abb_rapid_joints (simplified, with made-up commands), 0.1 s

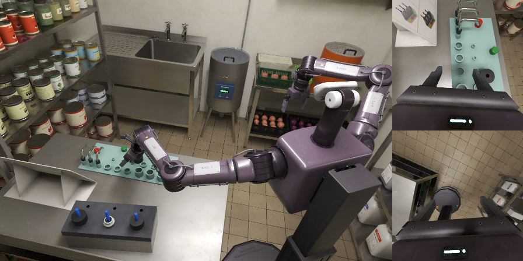R joints -34 143 46 99 -79 40 139, 484 -241 354, 0 0 -100, 0 -100 0, 110. L joints 48 72 -47 67 -58 -33 122, 551 661 135, 34 46 -82, 80 -60 0, 75. Torso joints 749. Base. Camera -438 667 1109, 72 -28 -63, -31 -95 6
T_ROB_R: MoveAbsJ [-34.4,143.5,46.4,99.1,-79.4,40.4,139.4], v10, fine, tool0;
T_ROB_R: g_MoveTo 110.0;
T_ROB_L: MoveAbsJ [48.2,72.0,-47.1,67.0,-57.6,-33.5,121.7], v10, fine, tool0;
T_ROB_L: g_MoveTo 74.9;
Set_torso [749.2];
Set_base [0.0,0.0,0.0];

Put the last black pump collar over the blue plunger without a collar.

T_ROB_R: MoveAbsJ [-34.7,143.3,46.4,99.4,-79.1,40.1,139.7], v20, fine, tool0;
T_ROB_L: MoveAbsJ [52.5,63.7,-50.7,60.2,-54.5,-36.9,119.2], v400, fine, tool0;
Set_torso [751.9];
Set_base [0.2,-0.1,0.0];
